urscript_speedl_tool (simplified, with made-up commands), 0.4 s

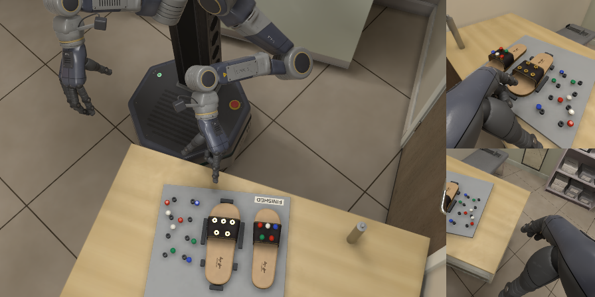R -336 1095 666, 34 94 -4, -33 8 -94, 96, tips 15 -12 123, 21 106 124, 4 106 125, -13 107 122, -28 104 102. L -87 1257 528, -40 81 -43, -73 0 69, 72, tips 15 12 123, 15 -106 124, 6 -43 74, -10 -40 66, -22 -39 60. Camera 1382, -2 91 42, 100 2 0

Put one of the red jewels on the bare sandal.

right: speedl(in_tool([0.000, 0.000, 0.000, 0.00, 0.00, 0.00]), a=5)
right: rq_move(0)
right: set_thumb([0.000, 0.000, 0.000])
right: set_index([0.000, 0.000, 0.000])
right: set_middle([0.000, 0.000, 0.000])
right: set_ring([0.000, 0.000, 0.000])
right: set_little([0.000, 0.000, 0.000])
left: speedl(in_tool([0.024, 0.012, 0.026, 0.01, 0.00, -0.01]), a=5)
left: rq_move(122)
left: set_thumb([0.000, -0.038, 0.004])
left: set_index([0.000, 0.042, 0.003])
left: set_middle([0.000, 0.000, 0.000])
left: set_ring([0.000, 0.000, 0.000])
left: set_little([0.000, 0.000, 0.000])
